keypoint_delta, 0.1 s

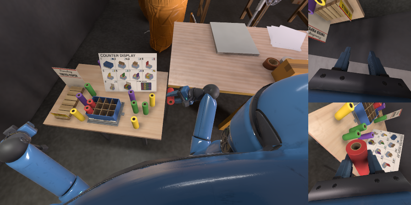R 97 641 412, -74 62 26, -51 -77 40, 40. L -582 565 197, -62 60 50, -63 0 -78, 47. Base. Camera 1755, 0 86 51, 100 0 0

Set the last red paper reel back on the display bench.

R499500501495493503505507496 L499500501500501499500501499 B513559463
